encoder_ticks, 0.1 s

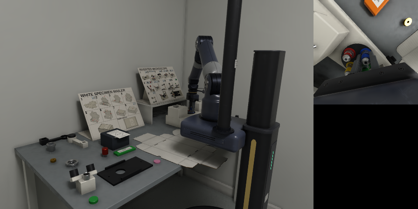R joints 44 60 72 0 48 74, 442 -371 866, 0 0 -100, -89 46 0, 24. Torso joints 571. Base. Camera -442 996 1265, 66 -72 -22, -74 -68 2
2549,2729,2863,2044,2600,2887,24,571,0,0,2048

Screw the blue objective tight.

2550,2730,2861,2045,2603,3201,18,571,0,0,2048
